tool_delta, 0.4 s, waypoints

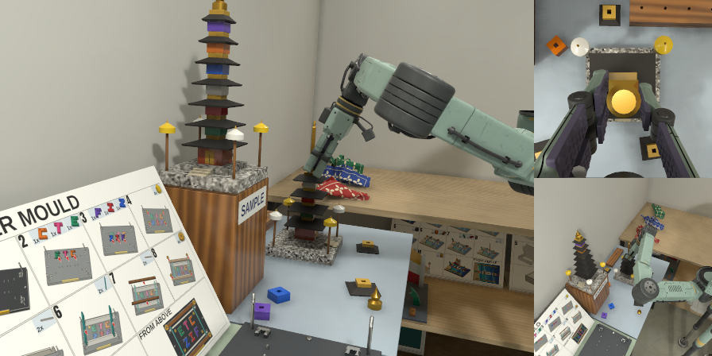R 129 212 1152, -39 91 12, 30 0 95, 27. Base. Camera 427, 1 21 98, 100 -5 0

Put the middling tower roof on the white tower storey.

R500500500500500500513 B500500500
